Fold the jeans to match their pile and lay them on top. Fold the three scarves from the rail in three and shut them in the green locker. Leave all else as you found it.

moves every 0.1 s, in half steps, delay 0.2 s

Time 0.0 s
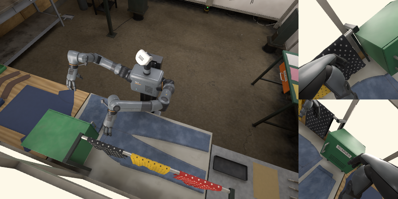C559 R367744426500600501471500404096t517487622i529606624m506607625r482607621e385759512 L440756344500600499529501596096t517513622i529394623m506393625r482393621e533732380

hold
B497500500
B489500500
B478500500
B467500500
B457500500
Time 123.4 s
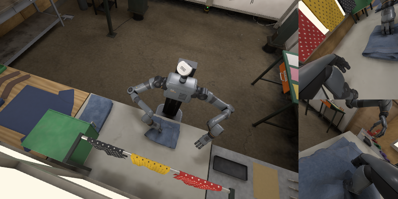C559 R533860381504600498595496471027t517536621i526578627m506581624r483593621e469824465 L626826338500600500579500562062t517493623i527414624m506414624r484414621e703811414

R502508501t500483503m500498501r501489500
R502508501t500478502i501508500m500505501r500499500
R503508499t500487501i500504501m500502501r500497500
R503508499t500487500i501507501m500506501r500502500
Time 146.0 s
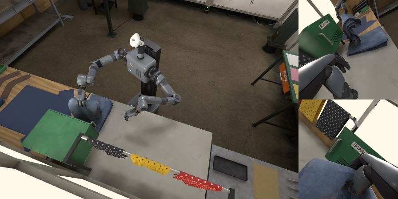C559 R368790405498596473491472404017t507528623i525560625m506563626r486567621e375789523 L471812390500600500597500525062t517493623i527414624m506414624r484414621e572795428

R483510448496520501500
R488516454497514501500
R491518463499508502500i498476489
R494512475499506502500
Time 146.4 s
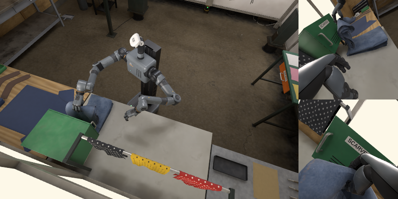C559 R363794393493596472476471408017t506528623i525559625m506563626r486567621e380788514 L471812390500600500597500525062t517493623i527414624m506414624r484414621e572795428

R495510484
R498502493497502501500
R500498500
R501496503499502502500
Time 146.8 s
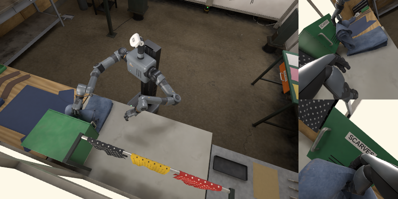C559 R361797387492596472473471408017t506528623i525558625m506563626r486567621e383787508 L471812390500600500597500525062t517493623i527414624m506414624r484414621e572795428

hold
Rt516546479
hold
hold
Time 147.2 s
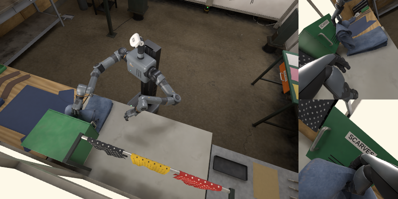C559 R361798387491595472472470409017t506528623i525558625m506563626r486567621e384787508 L471812390500600500597500525062t517493623i527414624m506414624r484414621e572795428

R501494503500502500500
R503492503
hold
R501494503
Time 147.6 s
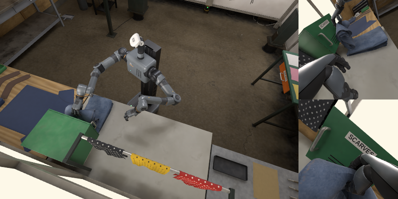C559 R361798387491596472472470409016t506528623i525558625m506563626r486567621e384787508 L471812390500600500597500525062t517493623i527414624m506414624r484414621e572795428

hold
hold
hold
hold
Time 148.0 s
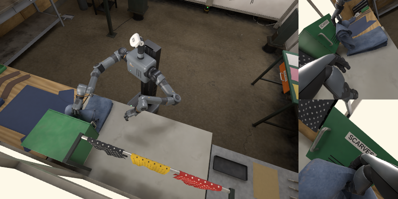C559 R361797387491596472472470409016t506528623i525558625m506563626r486567621e383787508 L471812390500600500597500525062t517493623i527414624m506414624r484414621e572795428

hold
hold
hold
hold
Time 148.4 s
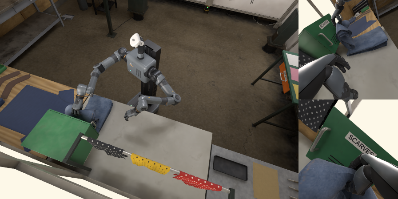C559 R361797387491596472472470409016t506528623i525558625m506563626r486567621e383787508 L471812390500600500597500525062t517493623i527414624m506414624r484414621e572795428

hold
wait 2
R501486503497500501500
R499478502496500501500
R500470500493502502500
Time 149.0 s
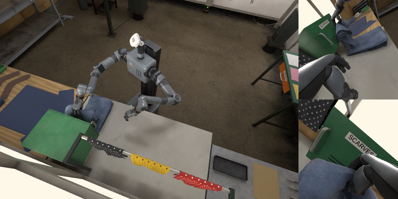C559 R361797387491595472472470409016t506528623i525558625m506563626r486567621e383787508 L471812390500600500597500525062t517493623i527414624m506414624r484414621e572795428

R501464498492502504500
R499464497491500503500
R497468495491500503500
R498476493491500503500
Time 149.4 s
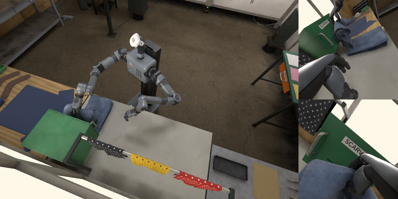C559 R361791386490594467472465410016t506528623i525558625m506563626r486567621e383786508 L471812390500600500597500525062t517493623i527414624m506414624r484414621e572795428

R499480491491500503500
R498486493491500503500
R500490494492502504500
R501492496
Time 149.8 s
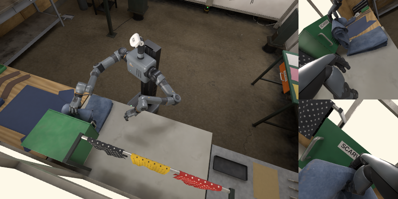C559 R360788384488591461473459413016t506528623i525559625m506563627r486568621e383786507 L471812390500600500597500525062t517493623i527414624m506414624r484414621e572795428

hold
R501494503498500499500
hold
R501494504497500501500
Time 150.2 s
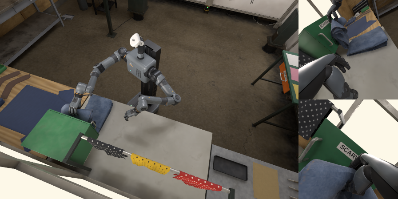C559 R359787383487590459473457414016t506528623i525559625m506563627r486568621e384786507 L471812390500600500597500525062t517493623i527414624m506414624r484414621e572795428

R501494503
hold
hold
hold
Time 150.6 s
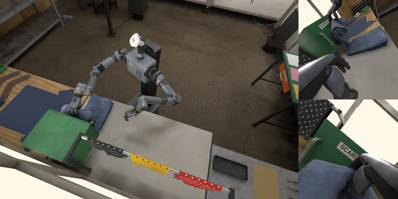C559 R359787383487590458473457414016t506528623i525559625m506563627r486568621e384787507 L471812390500600500597500525062t517493623i527414624m506414624r484414621e572795428

hold
hold
hold
hold
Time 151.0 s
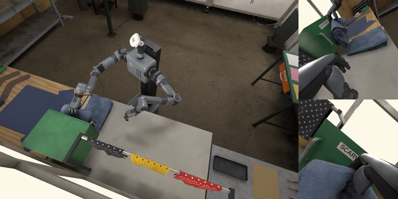C559 R359787383487590458474456414016t506528623i525559625m506563627r486568621e384787507 L471812390500600500597500525062t517493623i527414624m506414624r484414621e572795428

hold
hold
hold
R503504503e497502503
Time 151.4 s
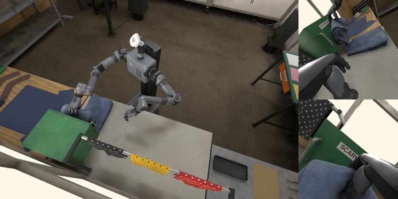C559 R359787383487590458474456414016t506528623i525559625m506563627r486568621e384787507 L471812390500600500597500525062t517493623i527414624m506414624r484414621e572795428

R503516503e496506507
R503528505
R504534508
R507532517501500498500
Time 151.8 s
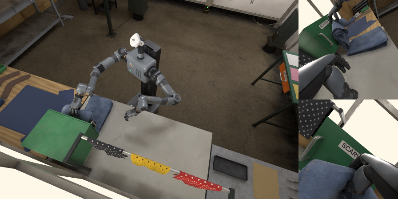C559 R360790383487590458474456414016t506528623i525559625m506563627r486568621e383787508 L471812390500600500597500525062t517493623i527414624m506414624r484414621e572795428

R510524528503500499500
R513522536505500497500
R514522540507500498500
R512522540507500498500
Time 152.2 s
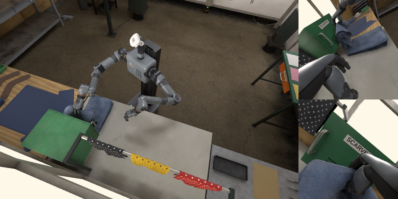C559 R361798387488591460473458413016t506528623i525558625m506563627r486568621e382792512 L471812390500600500597500525062t517493623i527414624m506414624r484414621e572795428

R512524535507500498500
R512524535507500498500
R512522535508500496500
R512522535508500496500
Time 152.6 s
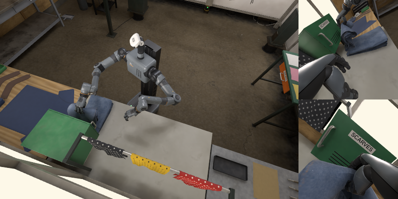C559 R364804395489593465473463411016t506528623i525558625m506563627r486568621e380797519 L471812390500600500597500525062t517493623i527414624m506414624r484414621e572795428

R512524533509500497500
R510524533511500497500
R510526533512500496500m500482492r500495499
R511526531514502496500
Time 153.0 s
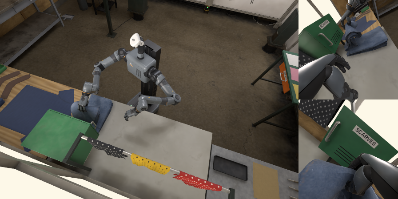C559 R366810403491595471472470409017t506528623i525558625m506563626r486567621e378800524 L471812390500600500597500525062t517493623i527414624m506414624r484414621e572795428

R511526531514502496500
R513526532514500496500e492498516
R511530531515500494500e493496515
R509530530515500494500
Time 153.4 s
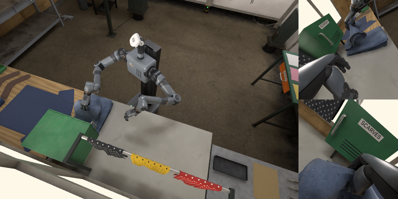C559 R368817410494598480471479406017t506527623i525558625m506563626r486567621e377801528 L471812390500600500597500525062t517493623i527414624m506414624r484414621e572795428

R510528528515500494500
R510528528518500496500r500495499
R510530528521500494500
R508532526521500494500
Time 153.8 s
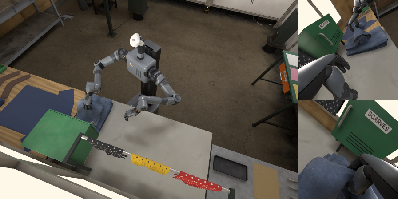C559 R370824417498600491471490405017t507527623i525558625m506562626r486567621e376802532 L471812390500600500597500525062t517493623i527414624m506414624r484414621e572795428

R508532526519500494500
R510528522517500493500r500495499
R506522519516500495500
R506516515513500498500
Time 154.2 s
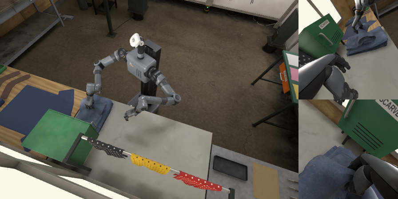C559 R372832423502600505471505404017t507527623i525558625m506562626r486566621e376802532 L471812390500600500597500525062t517493623i527414624m506414624r484414621e572795428

R505512510509500499500
Rr500495499
R501500504
R501498503503500499500
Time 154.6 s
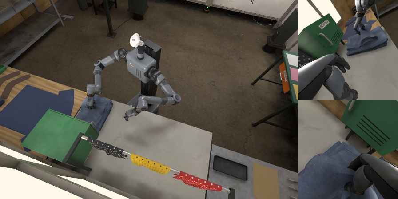C559 R373836426504599512471513405017t508527624i525558625m506562626r486565621e376802532 L471812390500600500597500525062t517493623i527414624m506414624r484414621e572795428

hold
hold
hold
hold
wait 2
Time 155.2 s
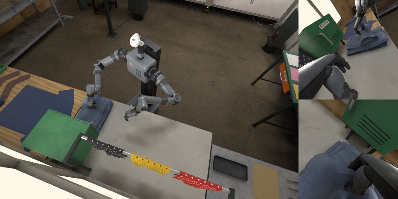C559 R373836426504599512471513405017t508527624i525559625m506562626r486565621e376802532 L471812390500600500597500525062t517493623i527414624m506414624r484414621e572795428

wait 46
R503504503
R504510506499500502500
R506516508497500501500
R506522508497500501500
R506526508497502501500
R506528508497502501500
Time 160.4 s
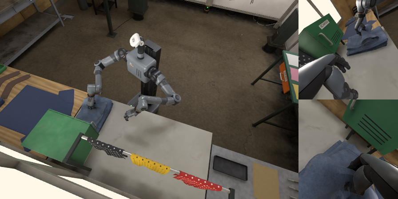C559 R374838427503599511471511405017t508527624i525558625m506562626r486565621e376804534 L471812390500600500597500525062t517493623i527414624m506414624r484414621e572795428

R506526506493500502500
R506526508491500503500
R504526508493500502500
R503526505496500501500
